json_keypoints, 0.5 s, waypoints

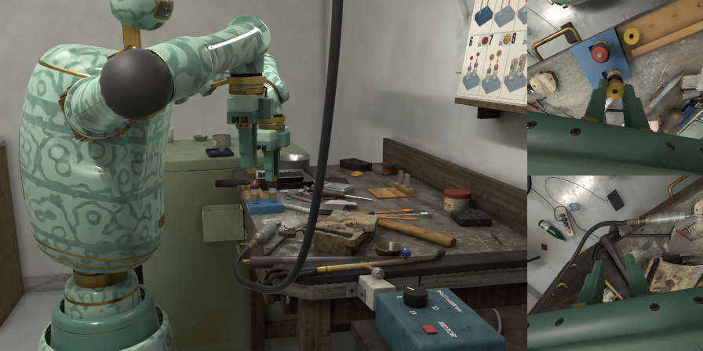R 386 -260 197, 0 0 -100, 19 98 0, 28. L 427 101 88, 0 0 -100, 46 89 0, 22. Base. Camera 431 -1193 376, -2 98 -22, 100 1 -2
{"right": {"points": [385.8, -259.7, 317.3, 381.5, -283.4, 197.4, 390.7, -236.5, 197.3]}, "left": {"points": [427.4, 100.6, 207.8, 436.6, 119.6, 87.9, 417.7, 82.6, 87.8]}, "base": [0.0, 0.0, 0.000]}

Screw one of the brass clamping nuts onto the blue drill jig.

{"right": {"points": [385.6, -259.6, 317.5, 381.3, -283.3, 197.5, 390.5, -236.4, 197.4]}, "left": {"points": [427.7, 101.2, 208.0, 417.7, 128.2, 88.1, 436.3, 74.8, 87.9]}, "base": [-0.1, 0.0, 0.000]}
